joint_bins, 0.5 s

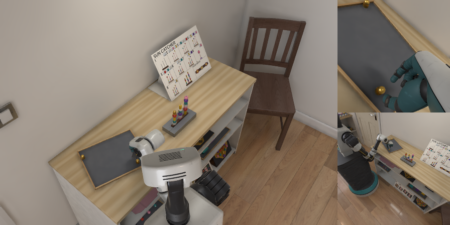R joints 24 -1 124 1 -104 -2, 488 -222 860, 0 0 -100, 100 5 0, 14, tips 15 26 124, 15 67 125, 6 43 74, -10 40 66, -21 39 59. Torso joints 257. Base. Camera -227 303 2063, 48 -50 -72, -72 -70 0

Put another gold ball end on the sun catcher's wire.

124 127 126 128 133 126 38 128 128 128 128 128 128 128 128 128 128 128 128 128 128 128 128 128 128 128
